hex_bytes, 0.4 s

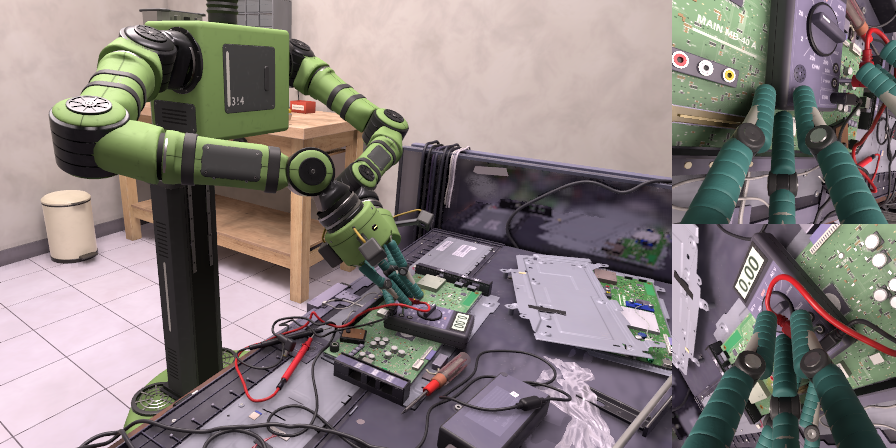R 119 321 617, 66 75 -7, -59 45 -68, 12. L 114 359 685, 31 61 -73, 23 -79 -56, 15. Camera 419, 1 33 94, 100 -4 0

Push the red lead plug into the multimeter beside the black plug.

7FD7F4806800800800FFF801800800800800800E85
